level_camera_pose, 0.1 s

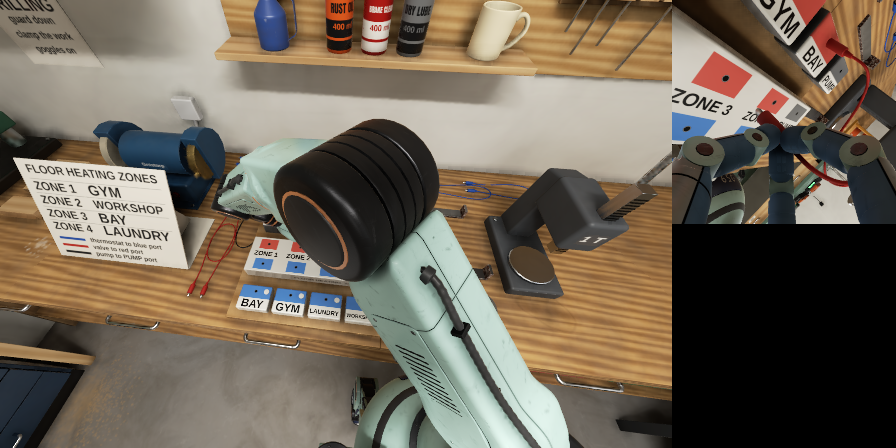R -14 523 337, 73 68 10, 67 -74 11, 1, tips 0 -11 147, 7 2 143, -7 2 143. Base. Camera 675, 0 82 58, 100 0 0
R496631334573568510567426511001t500500500i500500500m500500500 B500500500

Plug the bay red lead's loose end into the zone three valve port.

R496636334573568510567426511000t500507497i485494489m515494489
